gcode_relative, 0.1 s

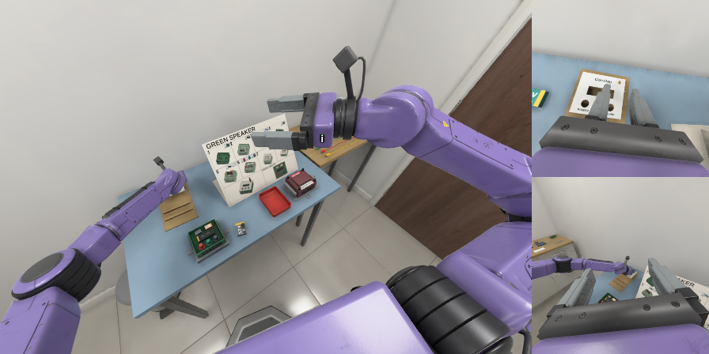R 420 -131 512, 59 78 -21, 81 -57 14, 94. L 770 189 90, 75 15 -65, 20 -98 0, 35. Base. Head -19 48. Camera 125 -26 696, 63 -22 -74, -33 -95 0

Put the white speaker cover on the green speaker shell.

G4 P0
